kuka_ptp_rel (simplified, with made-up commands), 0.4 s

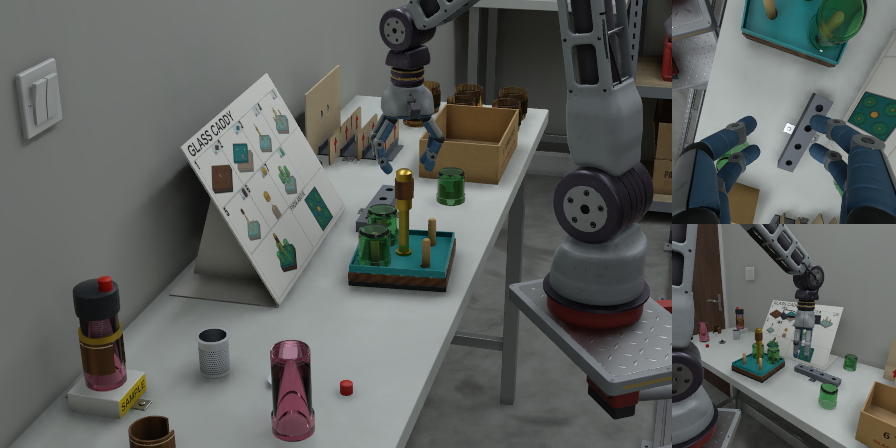R joints 58 4 123 1 53 -47, 527 -330 946, 1 0 -100, 98 -18 1, 58, tips 19 -37 147, 18 37 147, -18 38 146, -18 -37 147. Torso joints 291. Base. Camera 1241 1463 1672, -28 -87 -40, -95 31 -2

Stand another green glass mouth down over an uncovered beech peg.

PTP_REL {A1 12.85, A2 2.50, A3 -0.71, A4 -0.11, A5 -1.73, A6 -30.03}
GRIP(58.5)
